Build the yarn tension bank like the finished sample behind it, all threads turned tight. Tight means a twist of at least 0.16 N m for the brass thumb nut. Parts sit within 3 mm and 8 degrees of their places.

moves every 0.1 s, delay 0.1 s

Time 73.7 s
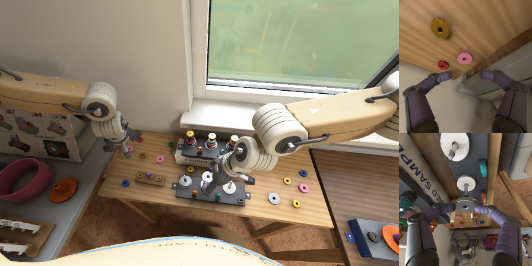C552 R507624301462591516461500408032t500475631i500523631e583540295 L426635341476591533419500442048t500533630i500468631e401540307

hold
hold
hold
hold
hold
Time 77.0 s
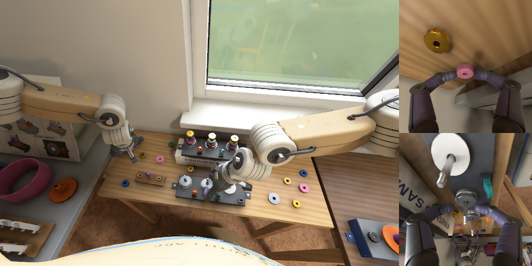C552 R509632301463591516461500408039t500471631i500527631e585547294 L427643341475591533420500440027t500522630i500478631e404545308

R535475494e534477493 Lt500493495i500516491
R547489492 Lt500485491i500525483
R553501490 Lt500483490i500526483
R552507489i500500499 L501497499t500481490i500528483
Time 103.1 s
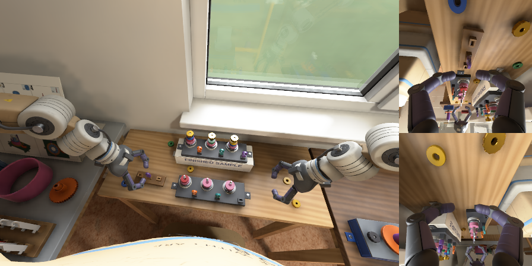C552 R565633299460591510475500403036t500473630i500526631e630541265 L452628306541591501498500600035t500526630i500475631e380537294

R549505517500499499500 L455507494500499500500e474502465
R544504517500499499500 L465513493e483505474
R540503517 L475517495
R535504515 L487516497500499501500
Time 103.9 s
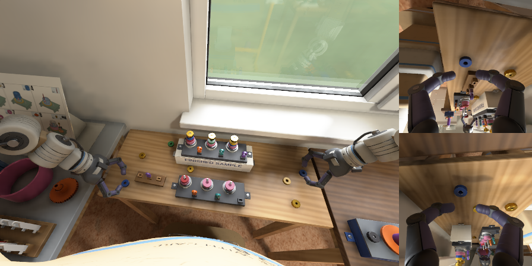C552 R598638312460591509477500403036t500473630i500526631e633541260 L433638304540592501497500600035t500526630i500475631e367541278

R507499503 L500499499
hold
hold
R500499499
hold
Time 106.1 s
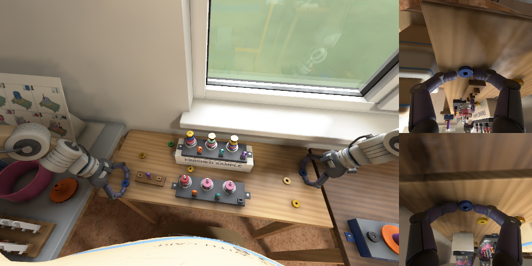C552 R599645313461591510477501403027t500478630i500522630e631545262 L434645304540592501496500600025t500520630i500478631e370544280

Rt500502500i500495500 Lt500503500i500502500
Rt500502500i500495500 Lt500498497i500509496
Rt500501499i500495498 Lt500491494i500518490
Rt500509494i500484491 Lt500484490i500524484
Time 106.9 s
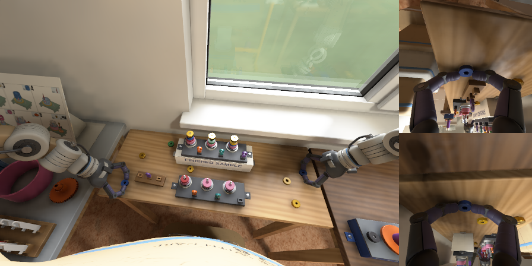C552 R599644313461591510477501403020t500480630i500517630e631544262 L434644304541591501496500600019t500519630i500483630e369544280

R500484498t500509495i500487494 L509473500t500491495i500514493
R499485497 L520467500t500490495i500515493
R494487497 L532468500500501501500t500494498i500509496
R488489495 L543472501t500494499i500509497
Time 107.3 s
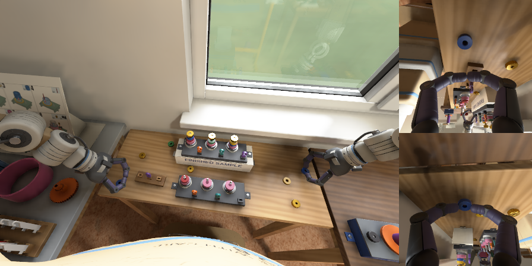C552 R599639313461591510477501403020t500480630i500517630e632542261 L439633304541591502496500600000t500510625i500496624e369541280

R486492495 L540480501500501500500t500501505i500498507
R491495497 L522489500t500499504i500499506
L505497499t500498503i500500504
Lt500495500
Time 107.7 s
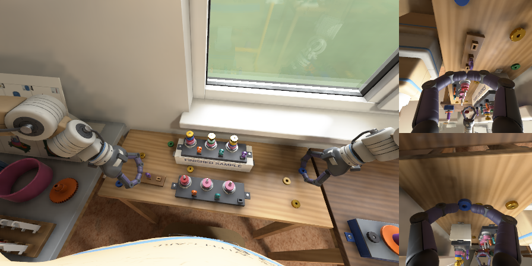C552 R594637312461591510477501403020t500480630i500517630e633540259 L452626305540592501498500600000t500510630i500495630e376538290

R499499499 Lt500498499i500502499
Lt500497498i500506497
R498498499 L499499499t500499498i500504498
R492496498 L495501499500498500500t500504499i500497499
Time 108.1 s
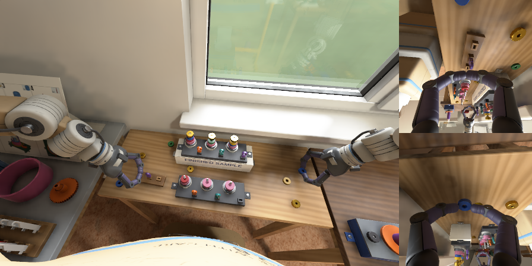C552 R594637312461591510477501403020t500480630i500517630e633541260 L452627305541591501498500600000t500508630i500495630e376538290

R483493496 L488504498500496500500t500512500i500486500
R469490492 L478509498500493500500t500516500i500480500
R457487490500501500500 L470513498500491500500t500514501i500482501
R449484489 L464516498500489500500
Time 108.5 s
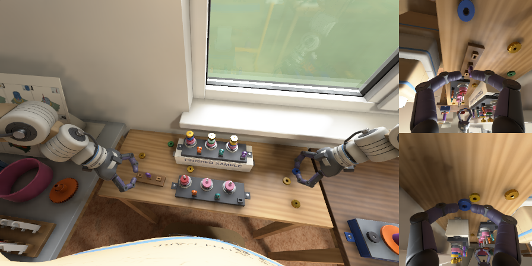C552 R582633309461591510477501403020t500480630i500517630e632540261 L444630305540591505488500599027t500523630i500479630e370540283

R447484488 L463516498500488500500t500503500
R447484489500501501500e485496522 L468513498501489500500
R447484489 L475510498501492500500
R448485489 L484506499500495500500
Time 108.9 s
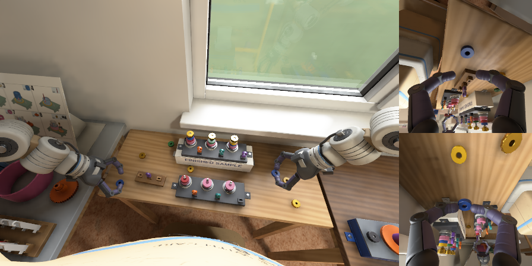C552 R560627305461591511475501403020t500480630i500517630e627539269 L430637304539591511474500596035t500526630i500475631e364542271

R447485488499501500500 L491504499500497500500
R448486488 L497501499
R450488489500501501500
R456494490
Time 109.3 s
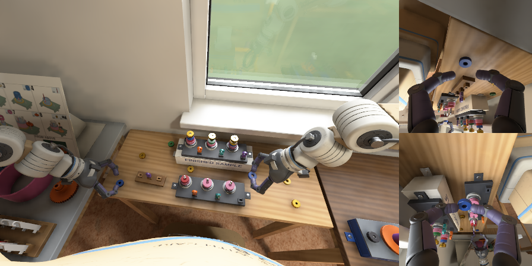C552 R537622301461591511474500403020t500480630i500517630e614538282 L428638304539591512471500596035t500526630i500475631e364542269

R465501492e469502520
R479506495 L501498499
R492507497
R499505498
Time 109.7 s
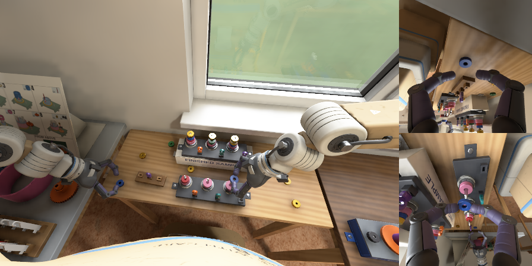C552 R527623299461591511474500403020t500480630i500517630e606539287 L428638304539591512471500596035t500526630i500475631e364542269

hold
R501499499
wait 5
R501502499500501500500 L501502499
R501505499 L502507499500499500500
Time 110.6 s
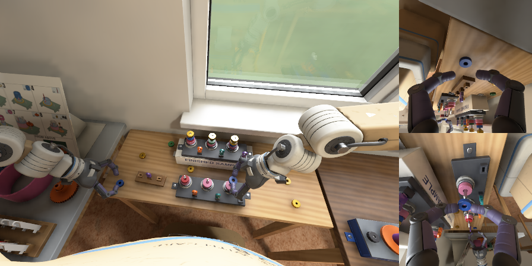C552 R527624298460591511474500403020t500480630i500517630e605540287 L428638304539591512471500596035t500526630i500475631e364542269

R501508499 L502511499
R501509498 L502512499
R501513498500500499500t500510495i500485492 L502510499
R502515499t500512493i500482490 L501506500
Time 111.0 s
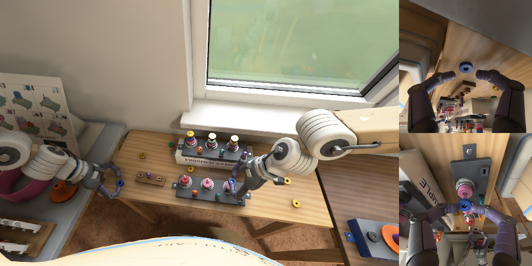C552 R527628299460591511473500404020t500480630i500517630e605543287 L429643304539591512470500595035t500526630i500475631e365544271

R502513499t500514492i500480488
R503509498t500515491i500477485
R503505498t500517490i500474483
Rt500519488i500472481
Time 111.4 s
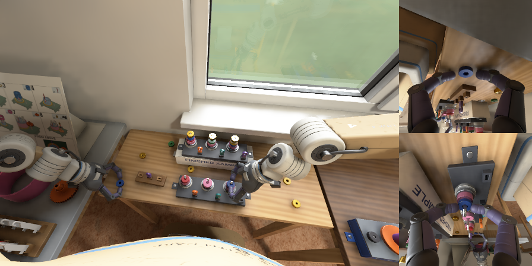C552 R526633299461591511473500404020t500480630i500517630e604547287 L429645304539591512470500595035t500526630i500475631e366545272

hold
hold
R503500499t500510495i500484492 L501499499t500494500i500505500
R503498499t500500499i500499500
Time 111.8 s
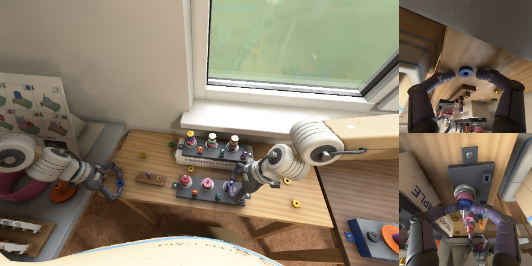C552 R526633299461591511473500404020t500480630i500517630e604547287 L429645304539591512470500595035t500526630i500475631e366545272

R504493498t500498500i500502500 L501499499i500505500
R508487498t500495500i500504500 Lt500497500i500505500
R523487498t500492500i500509500 Li500505500
R540491497500499500500t500495500 Lt500503500i500501500
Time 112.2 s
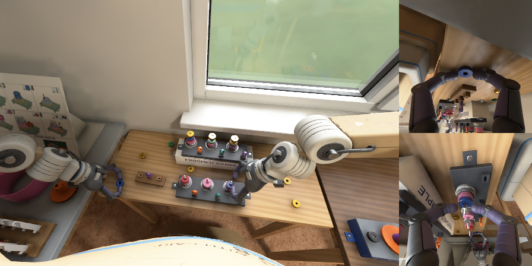C552 R529630298461592511473500404025t500478630i500519631e605545287 L429645304539591512470500595023t500520630i500480631e366545272

R551497497i500505500 Lt500497497i500509495
R554503498500498501500e541494465 Lt500489493i500518489
R556507500 Lt500483490i500525483
R555509503500499500500 L500498499i500523485
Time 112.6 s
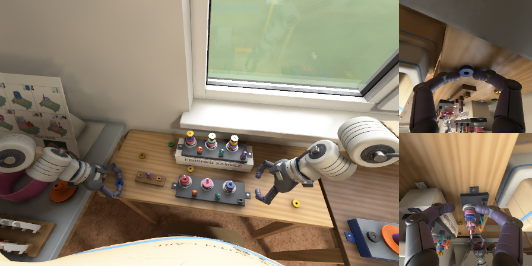C552 R553630298460591510475500403035t500474630i500525631e626541270 L429645304539591512470500595020t500520629i500483629e365545272

R555511507500499499500 L500491499t500481490i500526484
R552512510 L502482499t500480489
R545511513500499500500 L512472500500503501500t500480488i500526484
R536510514500499500500 L524465501499505501500i500524486e505488515
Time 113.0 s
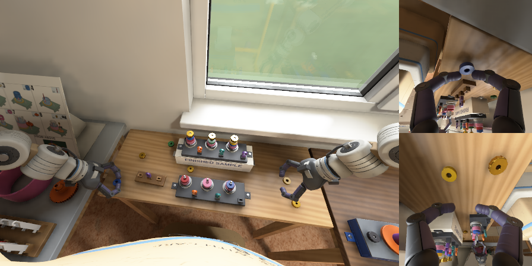C552 R573635301461591510476500403035t500474630i500525631e632542261 L429640304539591512470500596017t500519630i500485629e364543271

R524507511 L537468501499507500500i500525484e515489530
R515504507 L547474501500507500500t500480486i500527482
R506501503 L551480501500507500500
L553481501500508500500
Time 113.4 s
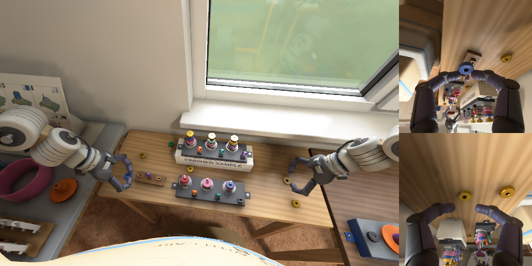C552 R582638306460591509477500403035t500474630i500525631e633542259 L449627305539592508481500598017t500518631i500485630e373539287

L552483501500507500500t500484489i500523485
L554484500500507499500t500487491i500518489
L554488499500507499500t500491493i500513493e552492536
L553493498500507499500e555493531
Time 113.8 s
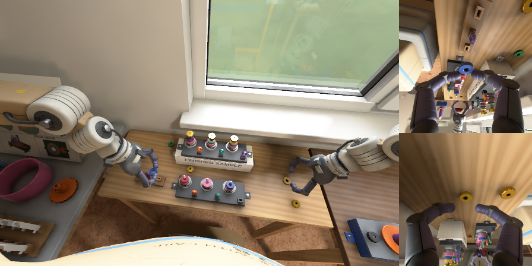C552 R582638306461591509477500403035t500474630i500525631e633542259 L469621305540592504490500600017t500518631i500485631e387537300

L546500497500506500500t500491494e548499524
L536505496500505500500t500490494i500516490
L522508496500504499500t500492498i500512494
L511508497t500501505i500498506
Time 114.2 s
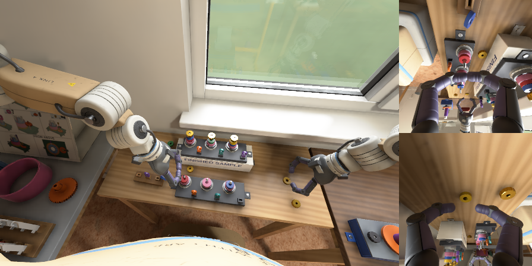C552 R581637305460591509477500403035t500474630i500525631e633542259 L487622304540592500499501600000t500510625i500496624e407535311

Lt500501505i500499506
L500500499t500499503i500500504
Lt500496501
Lt500495500
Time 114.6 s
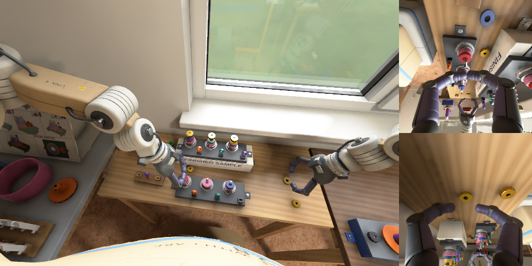C552 R582637305460591510477500403035t500474630i500525631e633542259 L489624304541591499500501600000t500510630i500495630e410538311

L497499500t500510501i500487500
R498498500500499500500 L491500501t500518500i500480500
L483501505
L472502510500499500500
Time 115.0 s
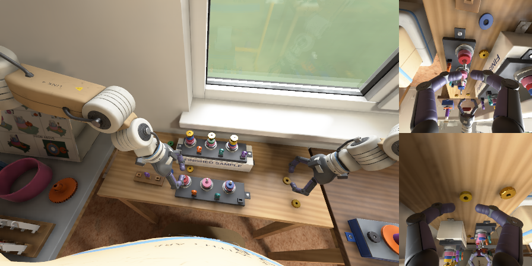C552 R581637306460591509478500403035t500474630i500525631e632542259 L485624305541591500500501600027t500523631i500479631e406538310

L468506515500498500500
L472513520
R499499499 L480519521501499500500
L489523513501498500500
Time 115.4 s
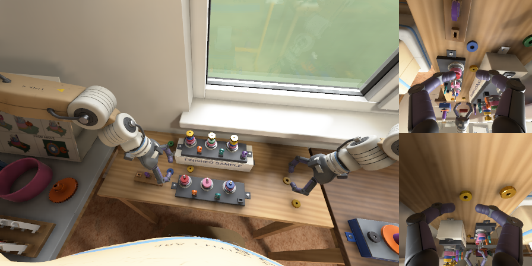C552 R581637306460591509478500403035t500474630i500525631e633542259 L475628312541591500498501600034t500526631i500475631e398540307

L496522504
L499516500
L500508499
L500503499
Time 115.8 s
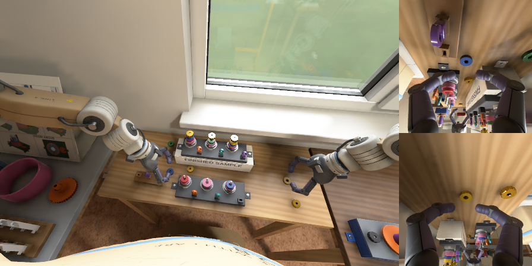C552 R581637306460591509478500403035t500474630i500525631e633542259 L473637314541591501497500600035t500526631i500475631e397546305

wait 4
L499498499
R499498499
hold
R499498499
hold
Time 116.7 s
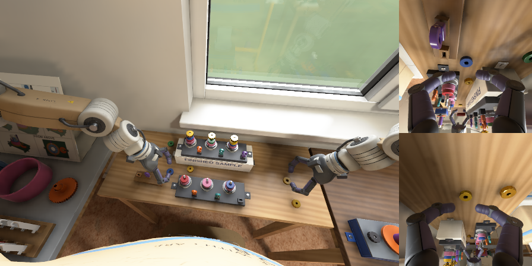C552 R581637306460591509478500403035t500474630i500525631e633542259 L473637314541591502496500600035t500526631i500475631e397546305

hold
hold
hold
R499499499
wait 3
R499502499 L500503499
R499507499 L500508500
R499511499 L500512500
R499513499 L500513500e506506502
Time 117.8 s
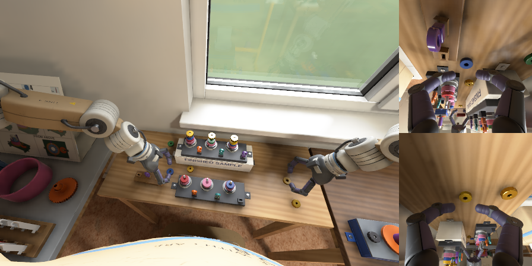C552 R581639306460591509478500403035t500474630i500525631e632543260 L473639315541591501496500600035t500526631i500475631e397547305

R499510499 L500510499
R499506499 L500505499
hold
hold
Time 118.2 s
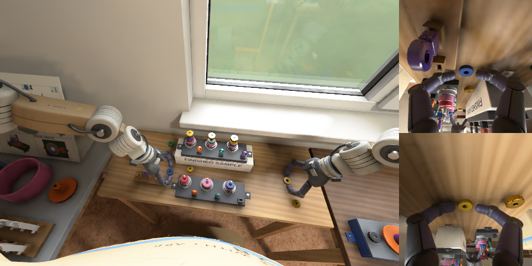C552 R581644305460591509478500403035t500474630i500525631e631546261 L474644315541591501496500600035t500526631i500475631e399549306

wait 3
L499499499
hold
hold
L499500499t500492500i500506500
hold
L499500500
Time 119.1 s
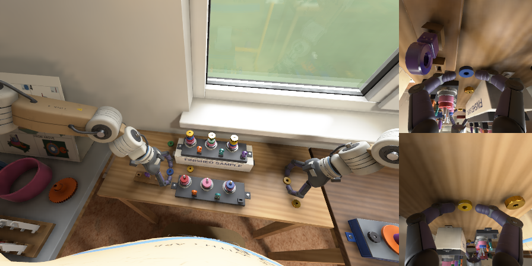C552 R581644306460591509478500403035t500474630i500525631e631546261 L473644315541591502496500600029t500523631i500477631e399549306

Li500505500
Lt500500498i500506497
Lt500493494i500517491
Lt500486490i500525483
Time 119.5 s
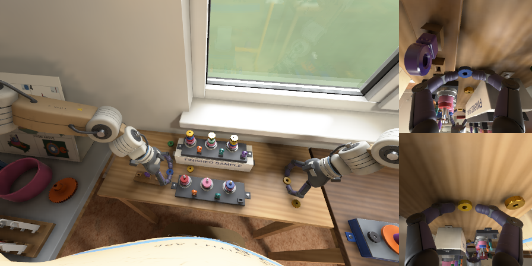C552 R581644306460591509478500403035t500474630i500525631e631546261 L473644315541591502496500600022t500520630i500481630e399549306

Lt500488493i500520488
Lt500489495i500517492
L499498498t500492497i500513495
L499491499t500492496
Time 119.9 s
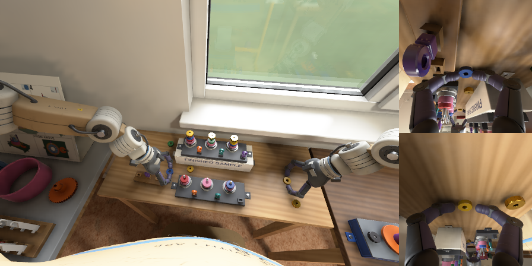C552 R581644305460591509478500403035t500474630i500525631e631546261 L473644315541591502496500600020t500519630i500483630e399549306

L500481499i500513494
L501466499
L503455496500501500500
L513454489500502500500t500490495i500514492
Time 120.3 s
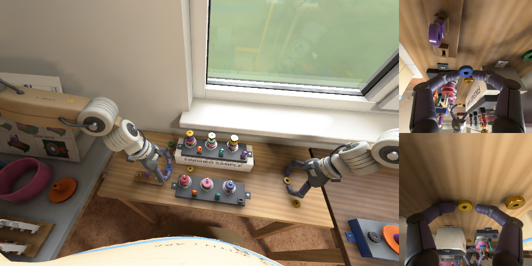C552 R581644305460591509478500403035t500474630i500525631e631546261 L474631314541591502497500600020t500519630i500483630e397542306

L524463481500503501500t500489493i500517490
L529480477t500487492i500520488e529488513
L529494478499502500500t500485491i500522486e531497512
L520503484e522503508
